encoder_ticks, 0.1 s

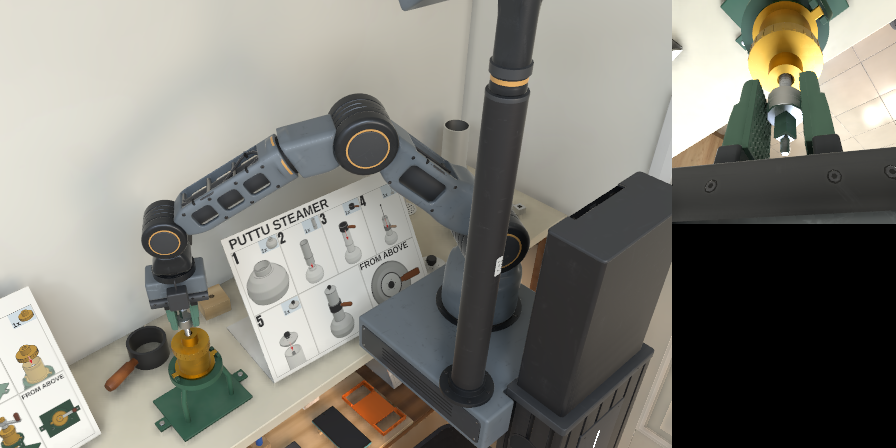R joints -61 39 80 0 61 -93, 321 468 220, 0 0 -100, -44 -90 0, 25. Torso joints 573. Base. Camera -506 782 1040, 63 -50 -60, -63 -77 -2
1357,2490,2958,2051,2746,988,25,573,0,0,2048

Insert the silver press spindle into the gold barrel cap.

1356,2494,2964,2051,2736,988,0,573,0,0,2048
